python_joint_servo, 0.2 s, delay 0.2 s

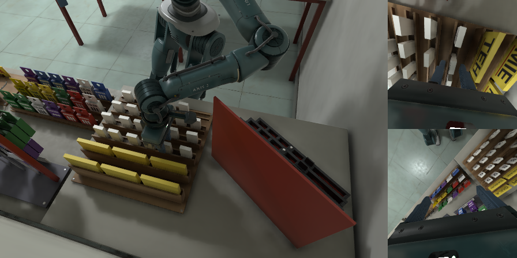R joints 114 9 -89 85 -67 97 -103, 416 26 374, 0 0 -100, 0 100 0, 110. L joints 24 69 -30 99 71 -89 -40, 404 437 87, 0 0 -100, 85 53 0, 34. Torso joints 444. Base. Camera 548 776 695, -33 -44 -84, -76 65 -4
right.servo_j([1.992, 0.164, -1.550, 1.481, -1.163, 1.692, -1.795])
right.gripper.move(0.110)
left.servo_j([0.422, 1.208, -0.528, 1.724, 1.236, -1.548, -0.691])
left.gripper.move(0.034)
torso.move(0.444)
base.move(0.000, 0.000, 0.000)

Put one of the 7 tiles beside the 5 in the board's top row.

left.servo_j([0.421, 1.207, -0.528, 1.723, 1.236, -1.547, -0.684])
left.gripper.move(0.000)
